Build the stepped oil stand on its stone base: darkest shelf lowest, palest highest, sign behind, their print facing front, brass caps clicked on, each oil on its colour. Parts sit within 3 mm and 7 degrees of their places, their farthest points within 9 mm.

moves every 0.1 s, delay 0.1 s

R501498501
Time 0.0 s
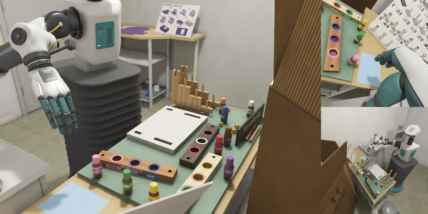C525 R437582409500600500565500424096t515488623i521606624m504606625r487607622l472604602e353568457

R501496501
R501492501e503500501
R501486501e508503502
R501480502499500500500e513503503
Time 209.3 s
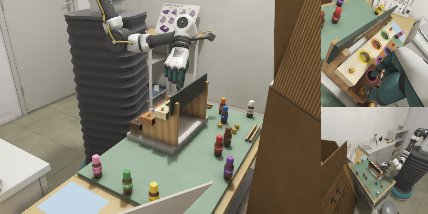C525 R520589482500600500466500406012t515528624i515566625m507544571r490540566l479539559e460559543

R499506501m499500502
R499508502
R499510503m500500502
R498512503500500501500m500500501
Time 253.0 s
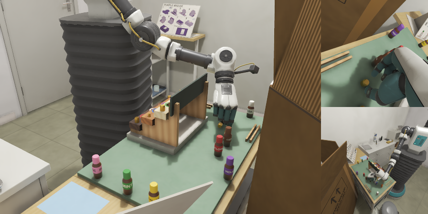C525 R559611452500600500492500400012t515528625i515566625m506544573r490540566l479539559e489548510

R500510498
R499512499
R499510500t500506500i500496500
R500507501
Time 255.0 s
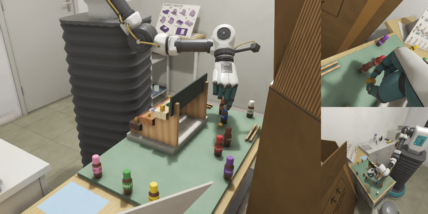C525 R556590451500600500492500400003t515535624i515561625m507544566r490541558l479541552e486550511

R473446502m500501498r500501499l500501499
R465451500
R456460498
R449470497t502510497m500500499r499501499
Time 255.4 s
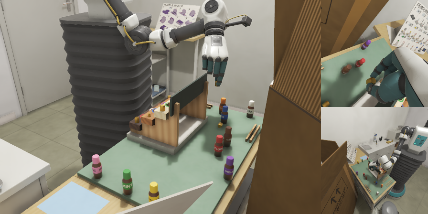C525 R545570452500600500492500400003t515535624i515561625m507545563r490542557l478542551e482552511

R443483494
R441494492
R442505491
R443512490
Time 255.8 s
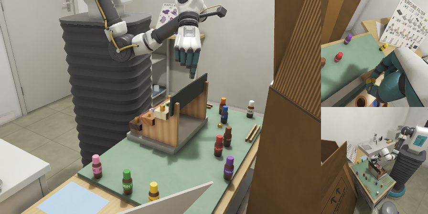C525 R523565449500600500492500400003t515535624i516561625m507545563r490542556l478542551e468558507

R446520489
R449525488
R454530488
R460533489
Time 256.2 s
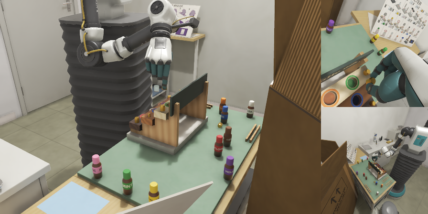C525 R503573445500600500492500400003t515535624i516561625m507545563r490542556l478542551e442562498

R473531492
R485525496
R495515499
hold
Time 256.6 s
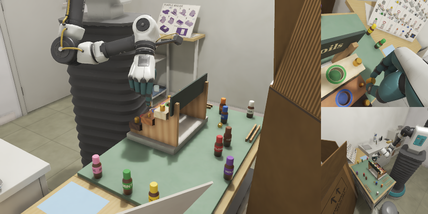C525 R492585442500600500492500400003t515535624i516561625m507545563r490542556l478542551e421558492

hold
R501499500
hold
R501502500
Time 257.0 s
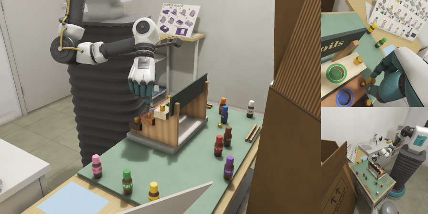C525 R492586441500600500492500400003t515535624i516561625m507545563r490542556l478542551e420557492

R502508501
R503512501
R503513501
R502509501
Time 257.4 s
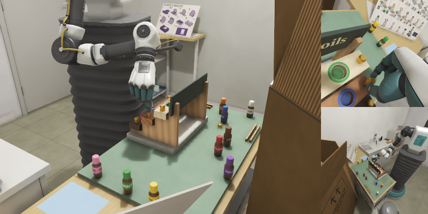C525 R493589441500600500492500400003t515535624i516561625m507545563r490542556l478542551e421558494

R500507501
R500506501
R500505501t500510497r500501500
R501504501
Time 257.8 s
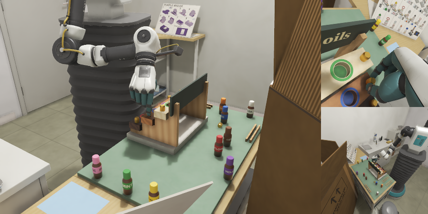C525 R493593441500600500492500400003t516535624i516561625m507545563r490542556l478542551e421559495

hold
hold
hold
Rt501505499i501495499
Rt501500500i500499500
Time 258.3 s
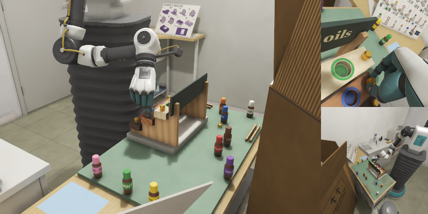C525 R493594442500600500492500400003t515535624i516561625m507545563r490543556l478542551e421559496

Rt500498500i500502500
Rt500496500i500504500
hold
hold
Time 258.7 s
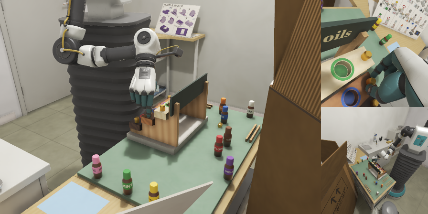C525 R493594441500600500492500400007t515532624i516562625m507545563r490543556l478542551e421559496

Rt500498500m500499504r500498503l500499503
Rt500498500m500499506r500497504
R501494501m500500507r500498506l501498506
R501487501i499501500m500500506r500500504l500499503
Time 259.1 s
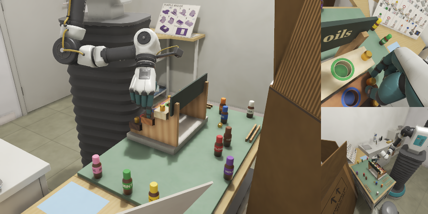C525 R493594441500600500492500400010t515529624i516565625m507544566r490541559l478541553e421559496

R500483496m500500505r500500503l500500503
R499486489m500499504r500500502l500500502
R499491485m499500502r500499503
R500497488m499500502r500500502
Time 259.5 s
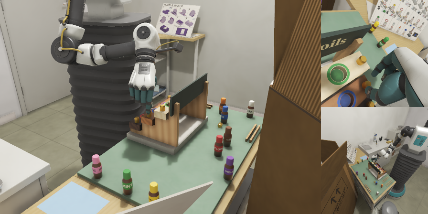C525 R493589440500600500492500400011t515529624i515566625m507544572r490540563l478540557e420557491

R500502494r500500502l501500501
R501505499m500500501
R500506501
R501508501l500499501
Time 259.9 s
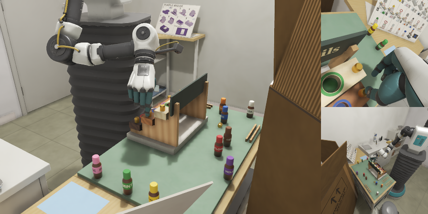C525 R492590436500600500492500400011t515529624i515566625m506543574r490540566l479540559e419555488

R500509502t500499500
R499512502
R499513501t501497501
R498514501
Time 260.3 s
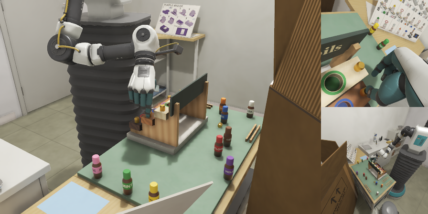C525 R493590436501600500493500400010t514530623i515566625m506543574r490540566l478539559e419556488

R499515500t502496502
R499516500t502495502
R499517499t502494503
R498517498t503494503
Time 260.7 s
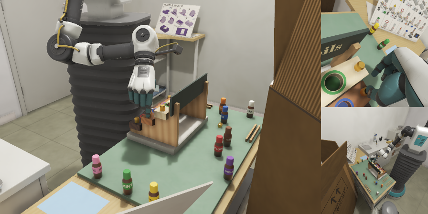C525 R493591436501600500493500400009t514530623i515566625m506543574r490540566l478539559e419555488

hold
Rt504494502
hold
Rt505494502
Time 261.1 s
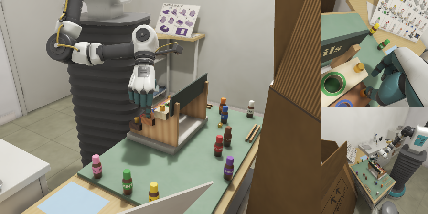C525 R493590436501600500493501400011t513529624i515566625m506543574r490540566l478539559e419555487

hold
R498516501t506495502
R498512501
R499506502t506495502
R499500502
R500495504t505495502
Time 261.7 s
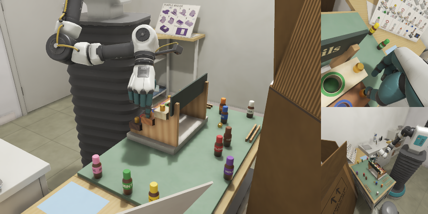C525 R493590436501600501493501400012t515528624i515566625m506543574r490540566l478539559e419555486

R501496512
R501499520t500508500i501495500
R501506517t497512498
R501510509t496513498
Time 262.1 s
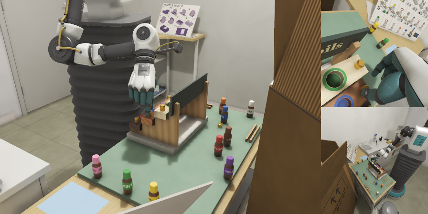C525 R493590439500600500492500400015t519524626i515566625m506543574r490540566l478539559e420557491

R501511501t497510499i500495500
R501507500t498503499i500495500
R500504500t500502499i500498499
Rt501506497i501496498m500500498r500500498l501500498
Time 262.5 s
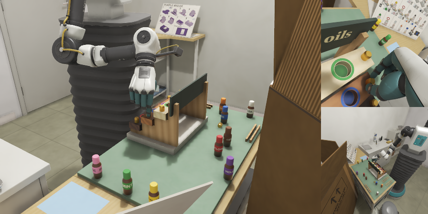C525 R493593441500600500492500400003t515534625i516562626m506543574r490540566l478539559e420559495

R501497500m500500497r500500497
R501494501t501506498l501500497
R501493500m500500497r500500497
hold
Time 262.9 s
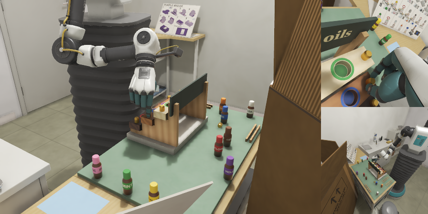C525 R493593441500600500492500400004t515534624i516561625m506544572r490540564l479539557e420559495

Rm500500497r500501498l500501498
hold
Rm500500498r500501498
hold
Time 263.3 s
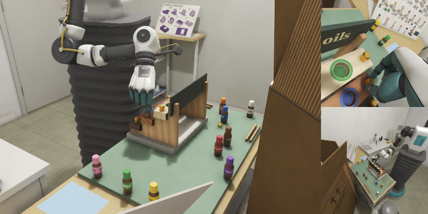C525 R493592441500600500492500400002t516535624i516560625m506544568r490541561l479540555e420558495

hold
R502500500i500498500
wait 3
Rt501504499
Rt500501500i500499500
Rt500499500i500501500
Rt500497500i500504500
Rt500496500i499505500
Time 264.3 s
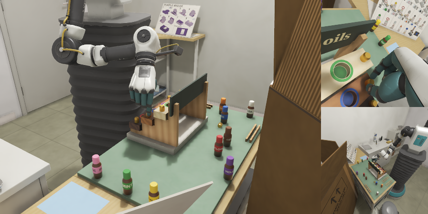C525 R493592441500600500492500400003t515534624i516560625m506544568r490541560l479540555e421558494

R501500501
Ri500502500
Rt500499500
R501497501
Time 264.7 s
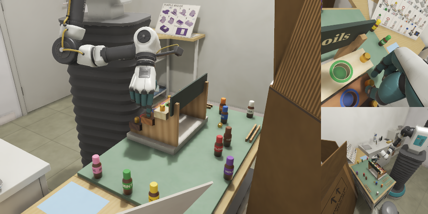C525 R493593441500600500492500400009t515530624i516564625m506544568r490541560l479540555e421559495

R501488501500498499500
R503476502501496499500t500499500i499501500m500500502r500500502l500500502
R509463503503491497500r500499503l500500503
R518455505505486496500m500501503r500498503
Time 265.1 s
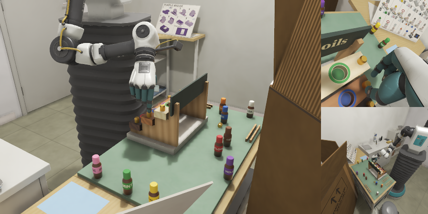C525 R493589441501600500495500400010t515529624i516564625m506544568r490541560l479540555e420557492

R528454508506482496500m500500502r500499503
R538458511506482496500m500500502l500500502
R547465513507482496500m500500502
R552473514507482497500m500500502r500501502
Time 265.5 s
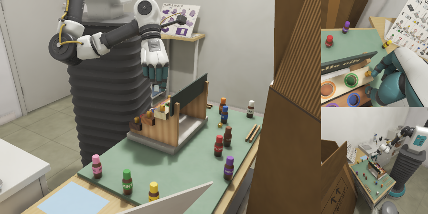C525 R505570444506599509519508402011t515529624i515565625m506544571r490540564l478540558e424553481

R555483514507481498500m500500502l500499501
R556492515507481498500m500500502
R556503515507482498500
R554512516507482498500l501500500
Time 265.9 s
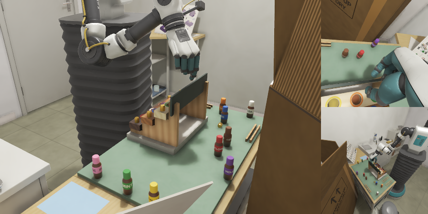C525 R526565450505598521543517411011t515529624i515565625m507544573r490540566l478539560e447557485

R550522517507482498500
R545530518507483499500
R538539518507484500500
R532545517507485500500
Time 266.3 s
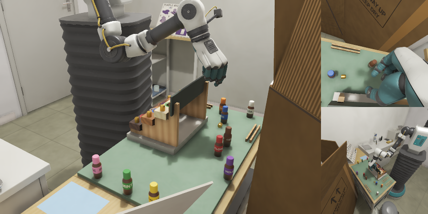C525 R545574456500595531563524426011t515529624i515565625m507544574r490540566l479539560e464556492

R526551516507485500500
R520553514506485500500
R514554511506485501500
R508552508505485501500
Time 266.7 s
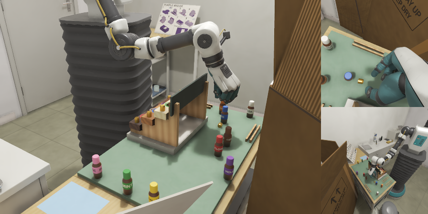C525 R556594462491592539577531444011t515529624i515565625m507544574r490540566l479539560e471555496

R504543504504488501500
R501533503503491501500
R499517501
R498506501501498500500
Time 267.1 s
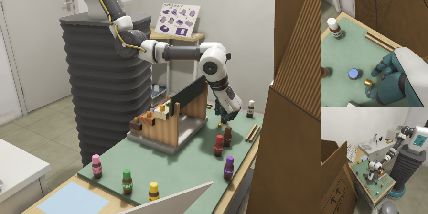C525 R557610464483589542584536459011t515529624i515565625m507544574r490540566l479539560e476552495

R498499501500500500500
hold
hold
R499504501500498500500
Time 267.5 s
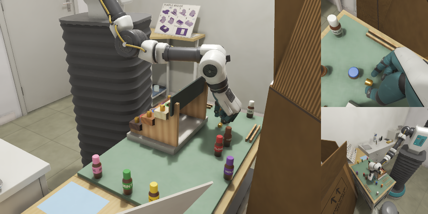C525 R557611464483589543584536459011t515529624i515565625m507544574r490540566l479539560e477551495

R499510501500497500500
R500513501
R500513501t500505500i500496500
R500509501
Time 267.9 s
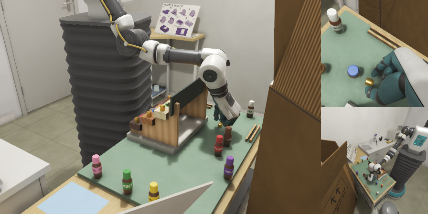C525 R557615464481589542585536462011t515529624i515565625m507544574r490540566l479539560e478551494

R499505501i500496500
R499501501t500504500i500495500
R499501502t500504500
Rt500499500i500495500
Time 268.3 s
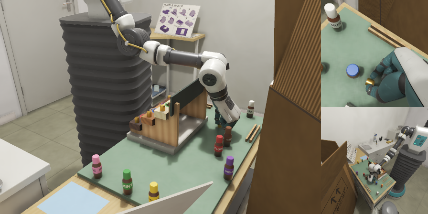C525 R557617464482589542585536461003t515533625i516560625m507544574r490540566l479539560e479550494

Ri500495500
Rt501506498i501497499
R499499501500499500500t501511497i501495498m500500497r500500497l500500498
hold
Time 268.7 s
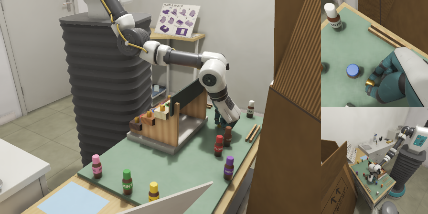C525 R557618464482589542585536461003t515533624i516557626m507544574r490540566l479539560e479550494

Rt501511497i501493497m500500497l500500497
Rm500500497r500500497l501500497
R499497501m500500497
R499494501m500500497r500500497l501501498
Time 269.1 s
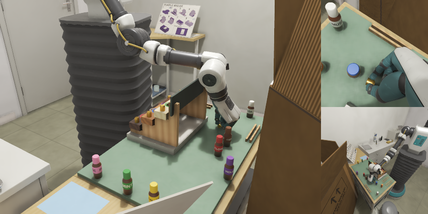C525 R557618464481589542585536462001t515534624i516557625m507544570r490540562l479539556e479550494

R500489501m500500497r500500497l500500498
R500485501
R499486501t500503500i500498500m500500497r500501497l500500498
R499491501t500503499i500497499m500500497
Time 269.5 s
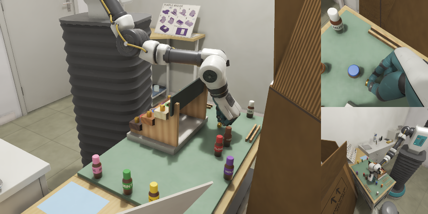C525 R557614464481589542585536462000t516541622i517553623m507544567r491540559l479539554e478551494

Rt499499502i499502502m499499508r500500507l500500506
Rt500500502i500500502
Rt500501501
Rt500502500i500496500m500501503l500500502
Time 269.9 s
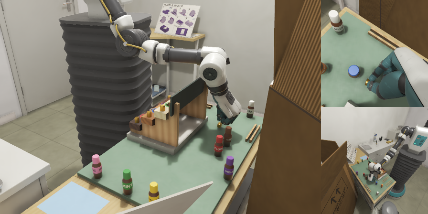C525 R557613464481589542585536462000t515540625i516555626m506543573r491540565l479539559e478551494

Rt500506498i501494498m500501500
Rt501510497i502490496m501500497r499500497l500500497
Rt501506498i501495498l501500497
Rl501500498
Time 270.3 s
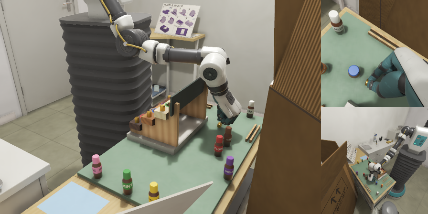C525 R557613464481589542585536462000t515542624i517552625m506544573r490540564l479539558e478551494

Rt500499500i499500500r500500501l501500500
Rt500491500i499508500m500500502r500500502l500500502
Rt500486500i499513500m499500503
Rr500500502l500500502
Ri499508500
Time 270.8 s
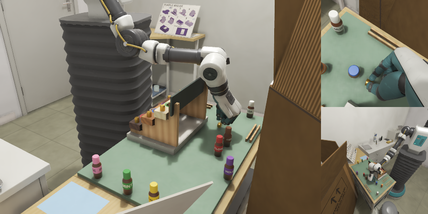C525 R557613464481589542585536462001t515535624i516558625m507543573r490540565l479539558e478551494

hold
hold
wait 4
R499498502
R498497502
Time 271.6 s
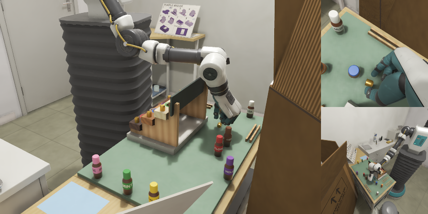C525 R557613464481589542585536462012t515528624i515566625m506543574r490540566l479539559e478551494

hold
hold
hold
R499506501500499500500
